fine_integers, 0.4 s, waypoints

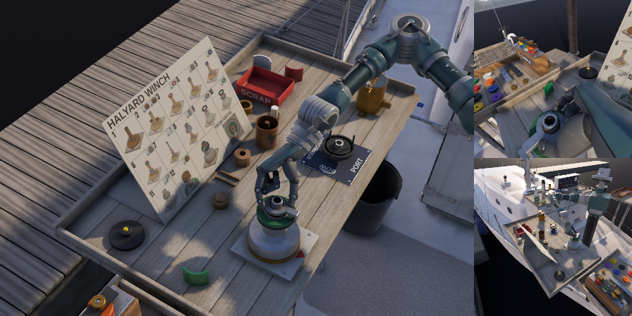R 534 -74 150, -9 71 -70, 99 13 1, 29, tips 14 16 124, 14 76 125, 7 45 62, -10 43 56, -22 42 51. Base. Camera 584 729 1094, 3 -70 -71, -100 -6 1
53386,-7367,14963,-16216,-18597,-6890,2927,1433,1590,12425,1404,7557,12503,668,4477,6247,-1004,4251,5591,-2201,4225,5080,0,0,0

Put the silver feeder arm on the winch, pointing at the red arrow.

53283,-7373,14195,-16281,-18633,-6758,1399,1631,3901,11939,1740,5176,11923,666,4479,6238,-1053,4203,5664,-2165,4226,5066,5,10,-1
